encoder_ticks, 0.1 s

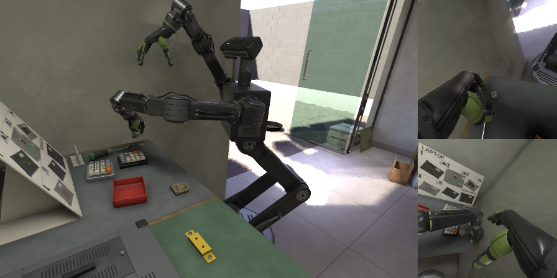R joints 146 -8 -96 55 -69 94 -117, 425 113 400, 0 0 -100, 100 0 0, 96, tips 15 -12 123, 21 106 124, 4 106 125, -13 107 122, -28 104 102. L joints 98 23 -100 66 133 -71 -68, 525 43 57, -1 1 -100, 25 97 1, 14, tips 18 -26 106, 17 -68 108, 6 -43 74, -10 -41 66, -21 -39 59. Torso joints 310. Base. Camera 331 1082 456, -13 -92 -37, -99 12 4
3712,1954,955,2673,1258,3116,715,96,15,-12,123,21,106,124,4,106,125,-13,107,122,-28,104,102,3164,2305,914,2804,3563,1235,1275,14,18,-26,106,17,-68,108,6,-43,74,-10,-41,66,-21,-39,59,310,0,0,2048

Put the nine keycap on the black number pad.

3712,1954,954,2674,1258,3115,716,96,15,-12,123,21,106,124,4,106,125,-13,107,122,-28,104,102,3145,2262,921,2771,3562,1221,1242,14,18,-26,106,18,-68,107,6,-43,74,-10,-41,66,-21,-39,59,310,0,0,2048
